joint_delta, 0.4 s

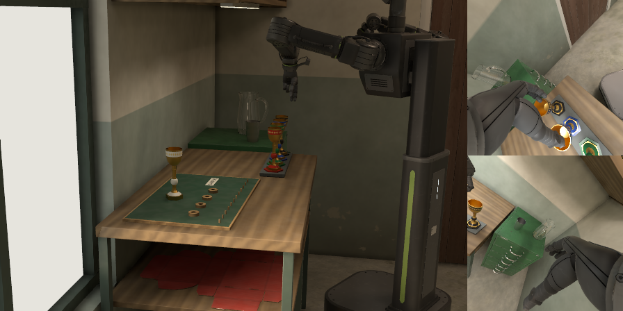R joints 143 87 -122 122 -90 72 -159, 441 -340 1184, 0 0 -100, 97 26 0, 81, tips 13 -10 103, 18 89 104, 3 90 105, -11 90 102, -24 88 86. L joints 109 34 -114 107 99 -56 6, 468 78 1045, -16 31 -94, -43 83 35, 72, tips 13 3 105, 20 -82 105, 5 -82 105, -8 -34 55, -18 -33 50. Torso joints 790. Base. Camera -1011 2184 1394, 63 -74 -23, -76 -65 1

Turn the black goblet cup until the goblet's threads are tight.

done
